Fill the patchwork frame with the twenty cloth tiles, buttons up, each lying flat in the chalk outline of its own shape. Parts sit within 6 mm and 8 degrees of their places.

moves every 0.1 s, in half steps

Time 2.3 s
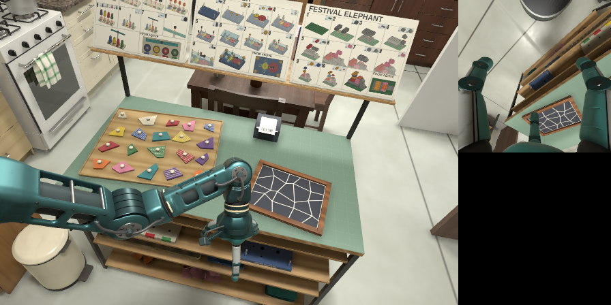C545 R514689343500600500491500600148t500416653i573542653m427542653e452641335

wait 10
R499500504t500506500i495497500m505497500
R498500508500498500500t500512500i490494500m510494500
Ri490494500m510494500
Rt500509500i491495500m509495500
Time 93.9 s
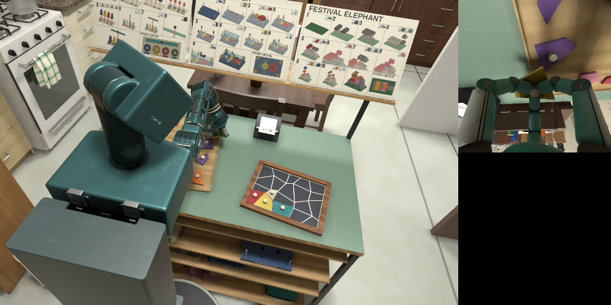C545 R506720495508594534435479573011t500486635i512507635m488507635e476675425

R630500490533578516500
R624502482531580518500
R619502475530582522500
R612502469527582523500
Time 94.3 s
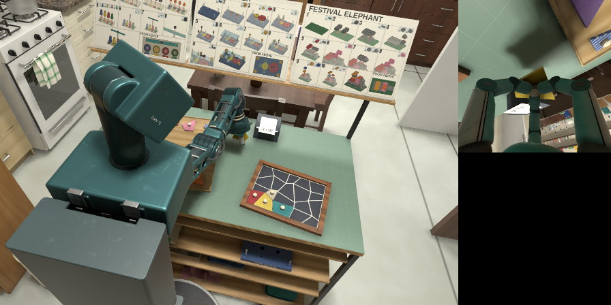C545 R532720492519587546487456589011t500486635i512507635m488507635e492674421

R606502462527582525500
R600504454525584525500
R598504445523584526500
R593504438520582529500
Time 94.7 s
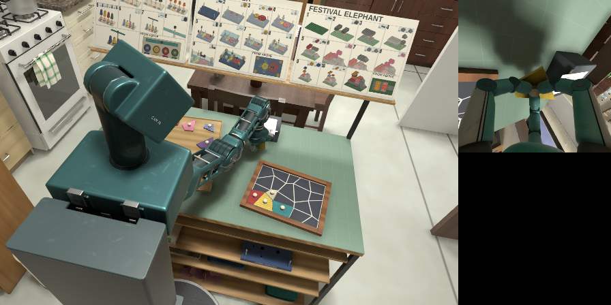C545 R553721482531583546546445570011t500486635i512507635m488507635e506674415

R588502433517582531500
R581502427515582530500
R577500420513582532500
R573502411512582534500
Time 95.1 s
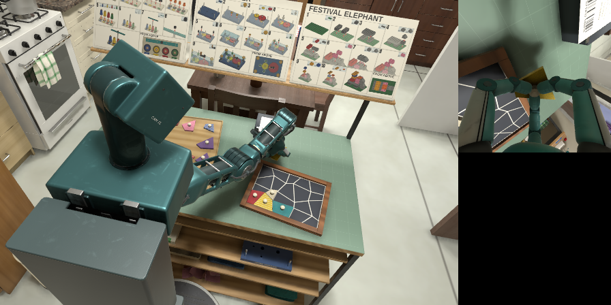C545 R570721466535587535586455524011t500486635i512507635m488507635e517675405

R569500401510582535500
R564504390504582536500
R559504385499578537500
R550508378495574538500
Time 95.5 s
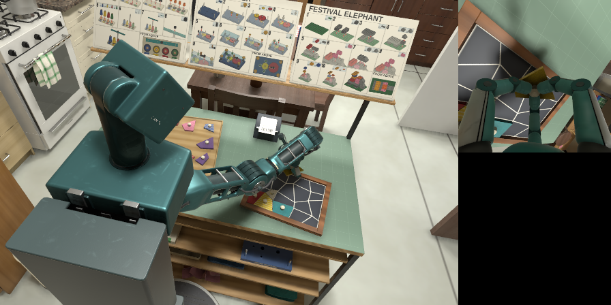C545 R582722443527595518593479470011t500486635i512507635m488507635e528675393

R540512376491568537500
R525518379487560538500t500509494i484491487m516491486
R514522390485550536500t500507496i488493491m513493490
R516520415490544526500
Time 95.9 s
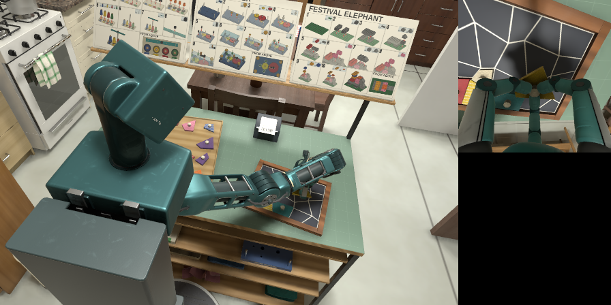C545 R587726419506600503577497436011t500486635i512507635m488507635e536673381

R523518440492540517500
R521514464496530509500
R515508481497520503500
R508504492500510500500
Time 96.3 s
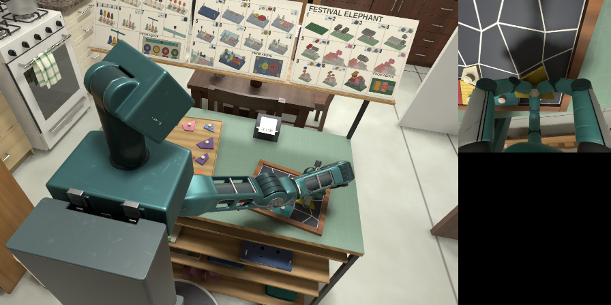C545 R590729412500600499562499422011t500486635i512507635m488507635e539670376

hold
hold
hold
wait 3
R499512496
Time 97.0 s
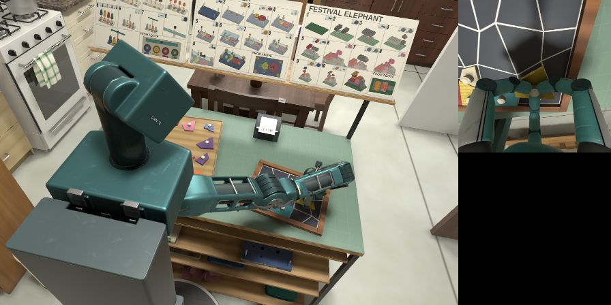C545 R591729412500600500562500422011t500486635i512507635m488507635e539670376

R499524494
R499520496
R500506498
hold
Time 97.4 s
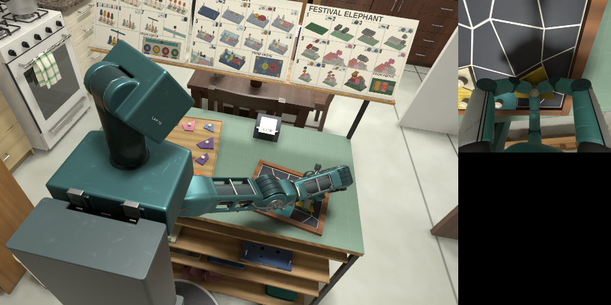C545 R591732411500600500562500422011t500486635i512507635m488507635e539671375

hold
R500500500
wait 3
R498506500
R498514500502498500500
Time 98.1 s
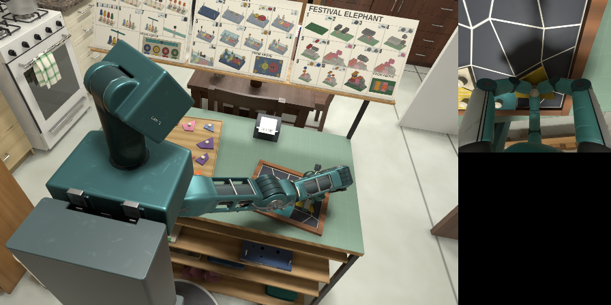C545 R590733411500600500562500422011t500486635i512507635m488507635e539671375

R498518500
R500516500
R500516500
R500512500t500505497i490495493m510494493
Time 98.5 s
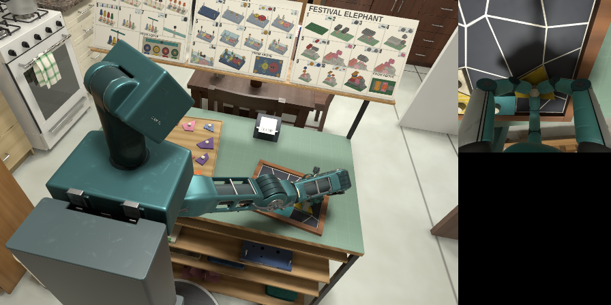C545 R590736411500600500563500422011t500486635i512507635m488507635e540670375

R500508500t500502499i496498498m504498498
Rt500499500i501500500m499500500
Rt500499500
Rt500498500i502501500m498501500
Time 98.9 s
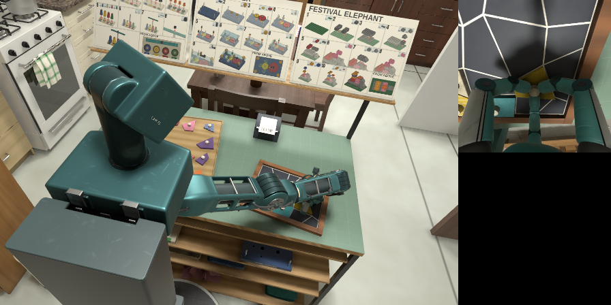C545 R590737411500600500563500422015t500483636i514508636m487508636e540669375

Rt500498500i502501500m498501500
Rt500497500i503501500m497501500
Rt500497499
Ri502501500m498501500
Ri502501500m498501500
R500498500t500501500
R500486500
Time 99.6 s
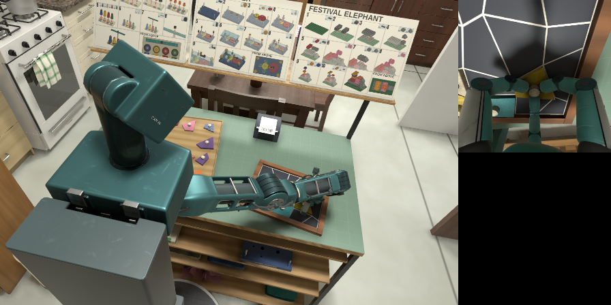C545 R590737411500600500563500422022t500481635i517510635m484509635e540669375

R498472501t500498501i503502501m496502501
R490462508t500497501
R478460522
R458462547500504498500t500498501
